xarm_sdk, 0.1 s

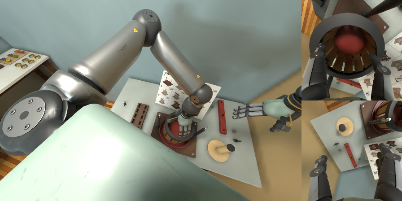R 497 -275 370, -1 0 -100, 0 100 0, 126, tips 0 -75 145, 23 74 147, 0 74 147, -23 74 147. L 385 -4 202, 2 0 -100, 71 70 1, 112, tips 0 55 150, 23 -73 149, 0 -75 146, -23 -71 148. Base. Camera 114 34 802, 45 28 -85, 52 -85 0
right.set_servo_cartesian([496.6, -275.5, 369.9, 179.7, -0.4, -179.8])
right.set_gripper_position(850)
right.move_thumb(0.0, -75.3, 145.1)
right.move_index(23.0, 73.7, 146.7)
right.move_middle(0.0, 73.7, 146.7)
right.move_ring(-23.0, 73.7, 146.7)
left.set_servo_cartesian([384.8, -4.4, 202.4, 179.4, 0.9, 134.6])
left.set_gripper_position(756)
left.move_thumb(0.0, 55.0, 149.9)
left.move_index(23.0, -72.5, 149.0)
left.move_middle(0.0, -74.9, 146.1)
left.move_ring(-23.0, -71.2, 148.3)
base.move(0.0, 0.0, 0.0)

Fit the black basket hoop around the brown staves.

right.set_servo_cartesian([496.7, -275.4, 369.7, 179.8, -0.4, -179.8])
right.move_index(23.0, 73.6, 146.8)
right.move_middle(0.0, 73.6, 146.8)
right.move_ring(-23.0, 73.6, 146.8)
left.set_servo_cartesian([384.8, -3.5, 195.8, 178.6, 0.5, 134.7])
left.set_gripper_position(850)
left.move_thumb(0.0, 96.0, 131.9)
left.move_index(23.0, -92.5, 135.0)
left.move_middle(0.0, -85.9, 140.1)
left.move_ring(-23.0, -92.2, 136.3)
